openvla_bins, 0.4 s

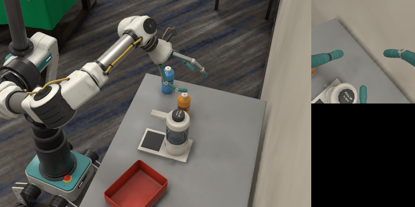R 133 -91 1357, 71 49 51, 4 69 -72, 89, tips 0 -50 200, 44 26 200, -44 26 200. Camera 1324, 1 -67 -74

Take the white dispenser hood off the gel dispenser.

116 156 139 122 73 152 114 128 134 128 122 124 128 134 124 128
